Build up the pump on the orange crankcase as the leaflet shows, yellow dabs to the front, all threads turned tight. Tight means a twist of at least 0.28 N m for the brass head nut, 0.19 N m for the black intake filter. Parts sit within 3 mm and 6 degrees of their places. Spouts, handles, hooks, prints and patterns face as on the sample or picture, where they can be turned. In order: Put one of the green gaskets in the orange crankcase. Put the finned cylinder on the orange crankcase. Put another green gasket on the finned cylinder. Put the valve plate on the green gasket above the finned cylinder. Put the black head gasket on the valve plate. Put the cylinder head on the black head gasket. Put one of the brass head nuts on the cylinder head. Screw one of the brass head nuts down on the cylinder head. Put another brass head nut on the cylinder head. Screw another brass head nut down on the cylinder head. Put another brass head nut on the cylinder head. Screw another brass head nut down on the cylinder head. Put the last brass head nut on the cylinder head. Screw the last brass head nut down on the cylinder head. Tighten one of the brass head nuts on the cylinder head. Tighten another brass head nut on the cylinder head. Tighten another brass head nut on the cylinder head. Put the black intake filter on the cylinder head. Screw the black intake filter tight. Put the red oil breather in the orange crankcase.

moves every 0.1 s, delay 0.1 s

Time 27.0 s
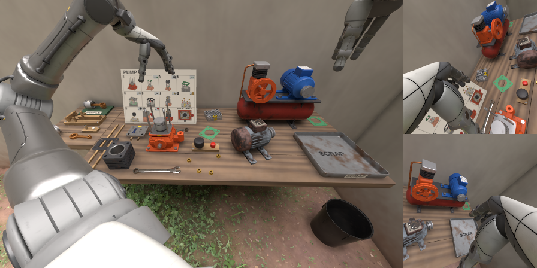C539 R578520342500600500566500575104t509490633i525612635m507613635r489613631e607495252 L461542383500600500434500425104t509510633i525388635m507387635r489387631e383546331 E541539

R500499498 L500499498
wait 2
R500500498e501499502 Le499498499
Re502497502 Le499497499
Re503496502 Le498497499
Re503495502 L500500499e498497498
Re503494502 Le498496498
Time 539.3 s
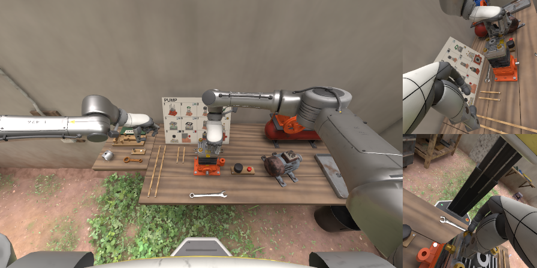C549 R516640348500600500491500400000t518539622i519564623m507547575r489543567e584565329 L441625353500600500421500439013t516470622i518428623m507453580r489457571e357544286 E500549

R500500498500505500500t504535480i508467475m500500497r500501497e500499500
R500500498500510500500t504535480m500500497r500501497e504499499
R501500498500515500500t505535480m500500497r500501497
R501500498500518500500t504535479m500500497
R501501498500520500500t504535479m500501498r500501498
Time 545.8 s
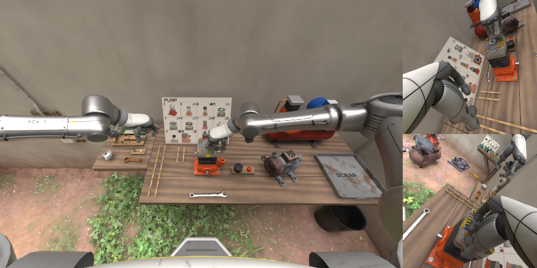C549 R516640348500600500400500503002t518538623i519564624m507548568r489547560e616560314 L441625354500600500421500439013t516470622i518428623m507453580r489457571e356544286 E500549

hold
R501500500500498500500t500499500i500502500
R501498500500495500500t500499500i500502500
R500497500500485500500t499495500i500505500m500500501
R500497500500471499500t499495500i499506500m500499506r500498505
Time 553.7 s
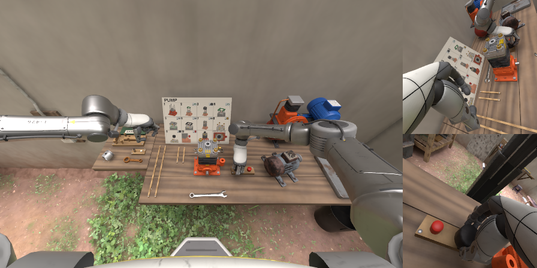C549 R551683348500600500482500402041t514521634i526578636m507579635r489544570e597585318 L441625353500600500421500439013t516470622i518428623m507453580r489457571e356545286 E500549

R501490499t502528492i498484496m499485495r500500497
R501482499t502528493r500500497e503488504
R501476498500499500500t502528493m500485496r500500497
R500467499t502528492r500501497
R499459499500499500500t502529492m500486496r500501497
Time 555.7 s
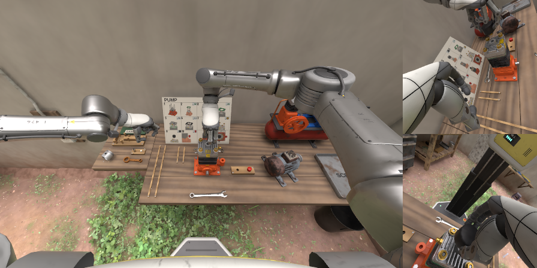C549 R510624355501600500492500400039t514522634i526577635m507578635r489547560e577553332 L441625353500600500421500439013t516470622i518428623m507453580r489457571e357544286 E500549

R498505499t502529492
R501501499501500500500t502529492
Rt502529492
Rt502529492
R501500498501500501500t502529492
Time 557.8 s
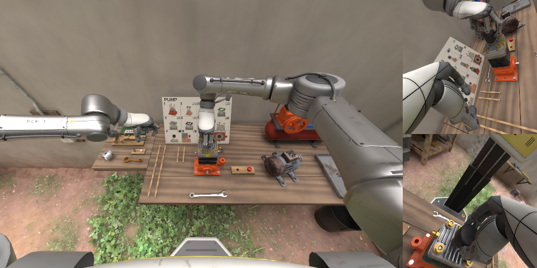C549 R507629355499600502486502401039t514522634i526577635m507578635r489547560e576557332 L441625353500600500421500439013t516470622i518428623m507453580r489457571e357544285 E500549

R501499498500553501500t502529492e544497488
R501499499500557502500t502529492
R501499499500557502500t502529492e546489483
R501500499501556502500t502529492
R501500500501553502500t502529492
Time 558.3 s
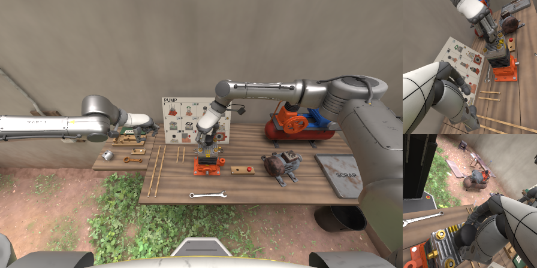C549 R507630355501600503416502446039t514522634i526577635m507577635r489547560e596554326 L441625353500600500421500439013t516470622i518428623m507453580r489457571e356544286 E500549

R501500499501547503500t502529492
R501500499500542503500t502529492e523510486
R501500498500542503500t502529492
R500500498501544502500t502529492
R500500498501548502500t502529492
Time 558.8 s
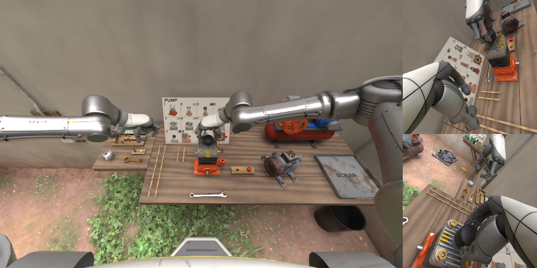C549 R507630355500600502403500525039t514522634i526577635m507578635r489547560e610555318 L441626354500600500421500439013t516470622i518428623m507453580r489457571e357545286 E500549

R500500498501554502500t501529492
R500499499501557502500t501529492
R500499499501558502500t501529492e467546504
R500500499501558502500t501529492
R500499499501558501500t501529492e448534511
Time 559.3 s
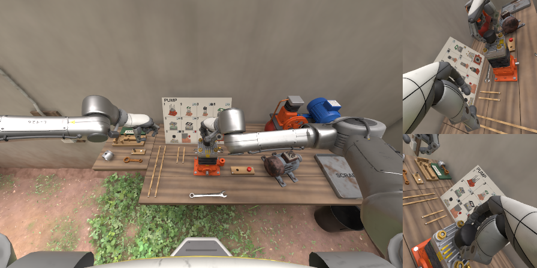C549 R507630355499600501462499593039t514522634i526578636m507578636r489547560e605581315 L441625353500600500421500439013t516470622i518428623m507453580r489457571e356545286 E500549

R500499499501544500500t501529492
R500499499501522499500t501529492
Rt501529492m500486495
R501499499501501499500t501529492
Rt501529492
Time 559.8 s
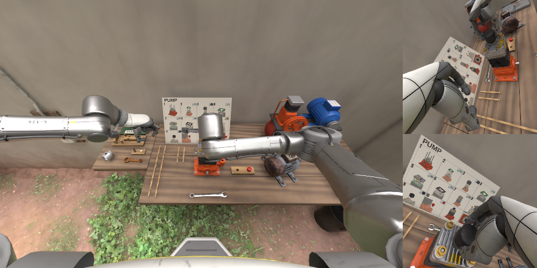C549 R507630355499600502521499598039t514522634i526578636m507578636r489547560e590591318 L441626353500600500421500439013t516470622i518428623m507453580r489457571e357545286 E500549

Rt501527492
Rt500513497i499493498m500493498
R500499499499500499500t500500501i500501500m500500501
R500500499498498499500t500499500m500501500
R500500498499495500500i500501500
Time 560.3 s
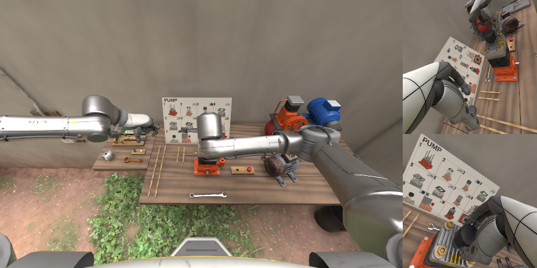C549 R507630356500600501521499598042t514521634i526579636m507579636r489547560e589591318 L441626353500600500421500439013t516470622i518428623m507453580r489457571e357545286 E500549

R501500498500481500500t500500499m500501499
R501500499500461500500t500499500i500501500m500501500e538478494
R502499499500447500500t499496500i500504500m500504500r500499501
R503499498500442501500m500503500r500498505e546464490
R503498499500442501500t500499500r500497507
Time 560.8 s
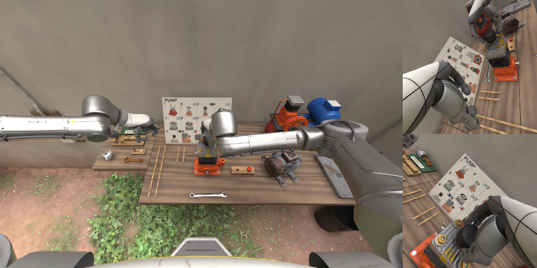C549 R507631355502600500465501594048t513518634i526582636m507583636r489546561e601583316 L441625353500600500421500439013t516470622i518428623m507453580r489457571e357545286 E500549

R502499499500442501500i500500499r500498507
R501498500499446501500i500499500m500499500r500499506
R500498500499452502500t500501500e495438515
R501497501499457502500
R502497502500460501500r500500501e479461516
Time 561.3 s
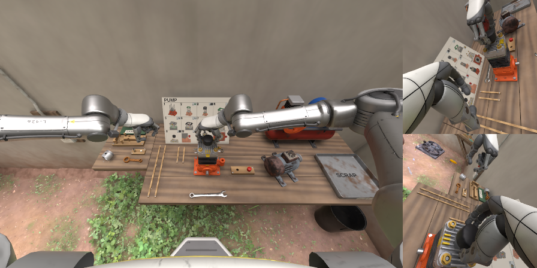C549 R507631355501600501404501527049t513518634i526583636m507583636r489544571e611559318 L441625353500600500421500439013t516470622i518428623m507453580r489457571e356544286 E500549

R501497501500461500500e480495512
R501498499499459500500
R501499497499452500500
R500498498499445500500
R499498498499441499500
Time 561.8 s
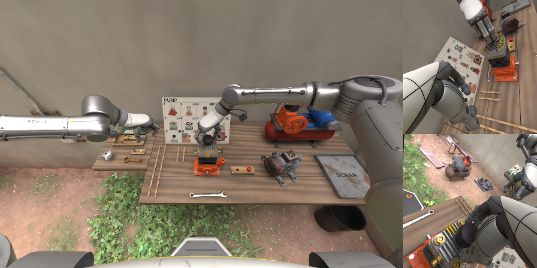C549 R507631356500600502412501453049t513518634i526583636m507583636r489544571e600554324 L441625353500600500421500439013t516470622i518428623m507453580r489457571e356544286 E500549

R499498498499441499500e441509520
R499498497499441499500
R500498498499448498500
R501498498499469498500
R502499498500488499500
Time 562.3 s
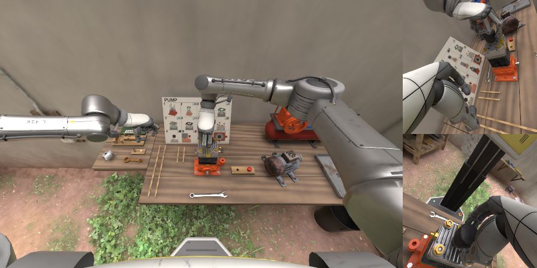C549 R507630355499600500488500401049t513518634i526583636m507583636r489544571e577559332 L441625353500600500421500439013t516470622i518428623m507453580r489457571e357544285 E500549

hold
hold
R501499499
Ri500499500m500498500
Rt501504501i500495500m500495500
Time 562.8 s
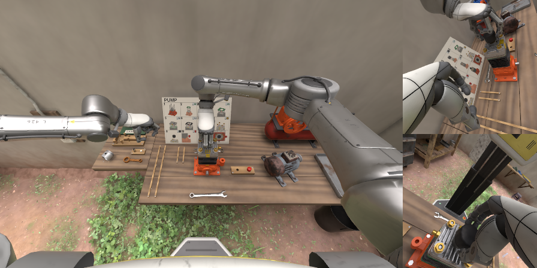C549 R507630355500600500492500400048t513518634i526583636m507583636r489544571e574559332 L441625353500600500421500439013t516470622i518428623m507453580r489457571e357544286 E500549

R501499499500501500500i500494500m500494500
R501499499500504500500t501505500i500494500m500494500e497498501
R502499499500508500500t500502499i499498499m500498499
R502499499500522500500t501512498i499494499m500495498r500500498
R501500499500541500500t502521495i498490497m500490496r500500497e534502492
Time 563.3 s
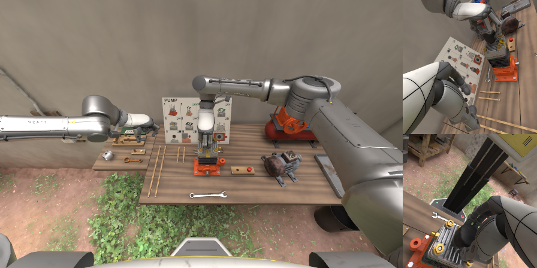C549 R507631355500600500484500401043t514520634i526579636m507578636r489544571e575559332 L441626353500600500421500439013t516470622i518428623m507453580r489457571e357545286 E500549

R502499499501554500500t502526494i498488497m499488496r500500497
R502499499501558501500t502525494i498488497r500500497e552494484
R502499498500559501500t502525494i499487497r500500497
R502499499500559501500t502525494r500500497
R502499499501554501500t502525494r500500497e534478485
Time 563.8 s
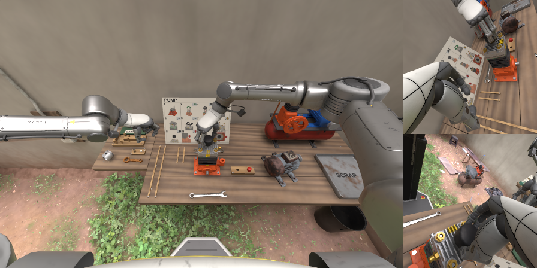C549 R507631356502600500411502455040t514522634i526578635m506577635r489544566e596556326 L441625353500600500421500439013t516470622i518428623m507453580r489457571e356544286 E500549

R502499498501547502500t502525494r500501497e526484487
R501499497501543502500t502525494r500501497e523507486
R501499497500543501500t501525494r500501497
R501499497501544501500t501525494r500501498
R500499497501548501500t501525494
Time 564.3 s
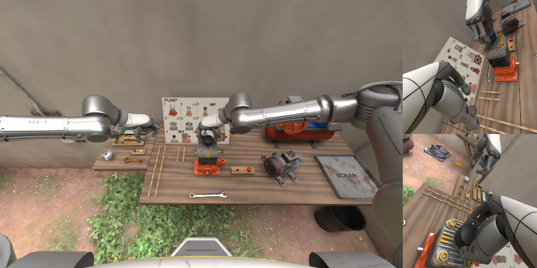C549 R507631355502600499406502534040t514522634i526578635m506577635r489545561e610555319 L441626353500600500421500439013t516470622i518428623m507453580r489457571e357545286 E500549

R500499497502554501500t501525494r500502499
R500499497502558501500t501525494
R499499498501558501500t501524494e467543506
R499499498501558500500t501524494
R499499498501558500500t501524494
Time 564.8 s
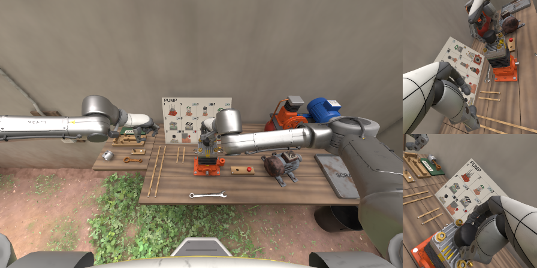C549 R507631356500600499473501596040t514522634i526578635m506578635r489547560e605579316 L441625353500600500421500439013t516470622i518428623m507453580r489457571e356544286 E500549

R499498498501542499500t501524494e458522509
R499498498501520499500t501525494
Rt501524494
Rt501524494
Rt500522495i498488498m501489497
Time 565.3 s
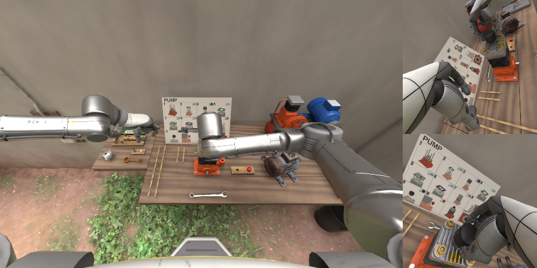C549 R507631355500600500521500598039t514522634i526578635m506578635r489547560e590589319 L441625353500600500421500439013t516470622i518428623m507453580r489457571e356544286 E500549

Rt500510498i499495499m500495499
Rt500499500i500500499m499500500
R499499499500498500500i500501500m499500500
R500499499500495500500m500501500
R500499499500481500500t500499500i500501500
R501499499500463500500t500499500i500502500m501502500e534479494
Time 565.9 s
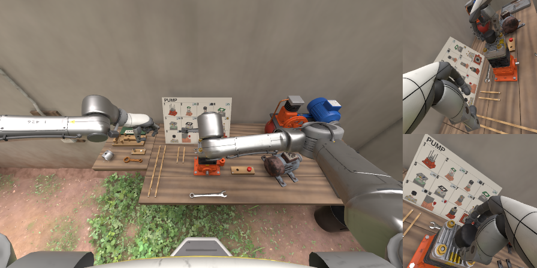C549 R507631355500600500516500599044t514520634i526580635m506580636r489547560e591588319 L441625353500600500421500439013t516470622i518428623m507453580r489457571e357544286 E500549

R502499499500452500500t500497500i500503500m500503499
R503498498500448501500i500502500e542467490
R502498499500447501500r500499501
R501498499500448501500m501500500r500498505
R501499499499449501500t500501500r500497507
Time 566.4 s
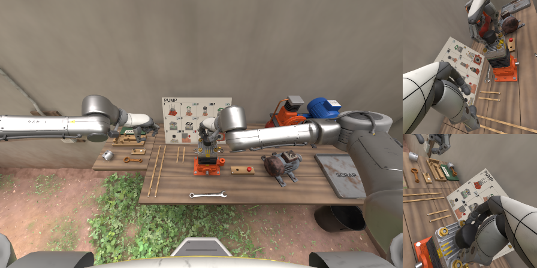C549 R507631355502600501436501577049t513517634i526583635m506583635r489546561e608574316 L441625354500600500421500439013t516470622i518428623m507453580r489457571e356544286 E500549

R501499499499450501500r500497507
R501498501499453501500i499500500r500499506
R501497502499457501500
R501497502500458501500e477478515
R500497499500456500500r500500501
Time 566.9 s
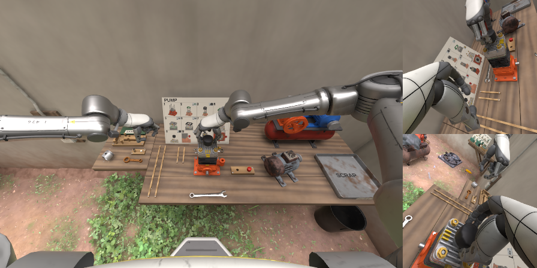C549 R507631356501600501400501505048t513518634i525583635m507583635r489544570e607550321 L441625353500600500421500439013t516470622i518428623m507453580r489457571e357544286 E500549

R500498496499452500500
R500498497498449500500
R500498498498448500500
R499499498499447499500e450513517
R499499498499447499500
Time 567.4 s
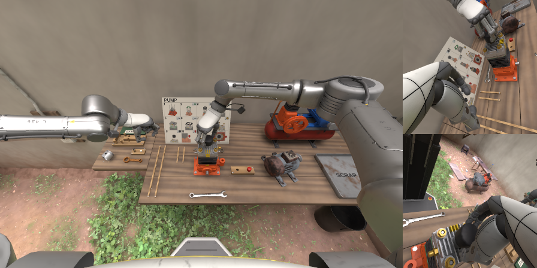C549 R507630356500600501430501428048t513518634i525583635m507583635r489543571e593556327 L441625353500600500421500439013t516470622i518428623m507453580r489457571e356544286 E500549

R500498498499447499500e446502514
R501499498499455499500
R501498498500474499500
hold
hold
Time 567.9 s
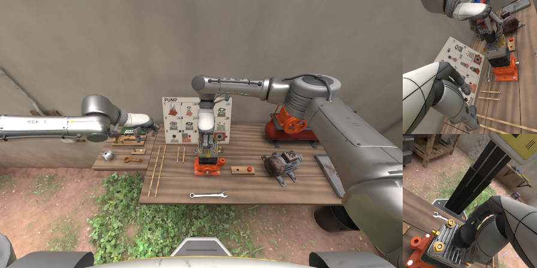C549 R507630355499600500492500400048t513518634i525583635m507583635r489543571e574558332 L441625353500600500421500439013t516470622i518428623m507453580r489457571e357544286 E500549

hold
hold
Rt500501500
R500499499500501500500t501505500i500496500m500496500
R501499499500504500500
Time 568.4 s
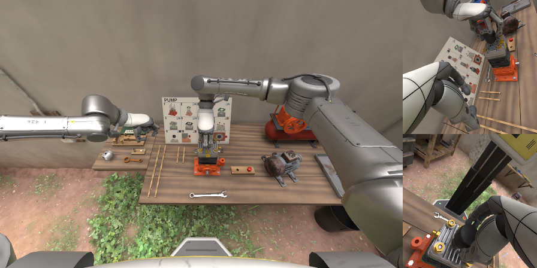C549 R507630355500600500492500400048t513519634i525583635m507583635r489543571e573558333 L441625353500600500421500439013t516470622i518428623m507453580r489457571e357544286 E500549

R501499499500510500500t501505500i500496500m500495500
R502499498500526500500t500499500i500501500m500495500
R502500498500542500500t500505499i500498500m500498500e535500492
R503500499500550500500t501516497i499494499m500496498r500500498
R502499499501552501500t502526494i499489498m500492497r500500497e544494487
